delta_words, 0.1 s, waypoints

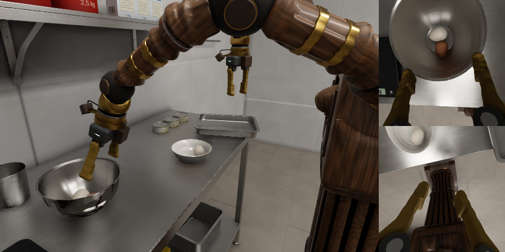R 176 163 839, 2 100 -1, 83 -1 56, 47. L -221 288 520, -32 94 10, 26 -1 96, 100. Camera 437, 0 34 94, 100 -1 0

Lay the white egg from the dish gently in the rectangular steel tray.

R left 42 down 54 near 2 cw 10 L right 33 up 28 near 10 ccw 1 tipright 1
